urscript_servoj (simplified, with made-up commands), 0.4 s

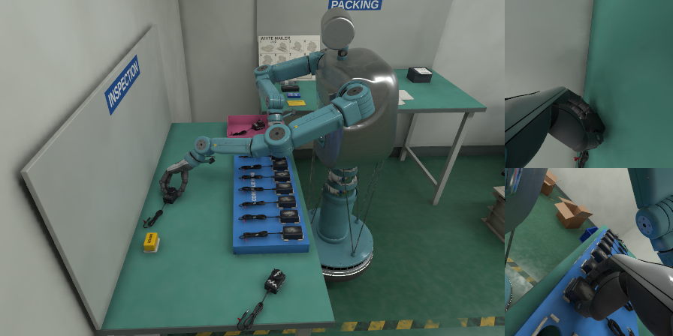R joints 83 14 -93 113 64 -53 12, 332 100 61, 1 1 -100, -2 100 1, 33, tips 16 23 124, 22 71 125, 4 71 125. L joints 76 16 -67 38 24 -46 6, 756 293 19, 19 54 -82, -94 34 0, 33, tips 16 -24 124, 22 -71 125, 4 -72 125. Torso joints 254. Base. Camera 492 1320 838, -3 -82 -57, -100 4 0
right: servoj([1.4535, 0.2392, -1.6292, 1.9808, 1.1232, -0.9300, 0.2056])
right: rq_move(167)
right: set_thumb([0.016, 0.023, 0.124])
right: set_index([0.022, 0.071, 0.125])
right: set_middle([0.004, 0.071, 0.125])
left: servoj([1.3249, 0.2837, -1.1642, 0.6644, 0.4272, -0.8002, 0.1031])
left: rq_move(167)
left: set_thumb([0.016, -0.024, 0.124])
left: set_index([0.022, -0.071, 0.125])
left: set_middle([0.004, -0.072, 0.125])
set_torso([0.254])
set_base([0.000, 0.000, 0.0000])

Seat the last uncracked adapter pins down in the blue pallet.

right: servoj([1.4533, 0.2380, -1.6290, 1.9798, 1.1241, -0.9308, 0.2054])
right: rq_move(206)
right: set_thumb([0.018, 0.044, 0.118])
right: set_index([0.021, 0.057, 0.122])
right: set_middle([0.004, 0.064, 0.124])
left: servoj([1.3304, 0.2961, -1.1610, 0.6928, 0.4311, -0.8221, 0.1009])
left: rq_move(207)
left: set_thumb([0.018, -0.051, 0.115])
left: set_index([0.020, -0.052, 0.120])
left: set_middle([0.004, -0.062, 0.122])
set_base([0.000, 0.000, -0.0001])
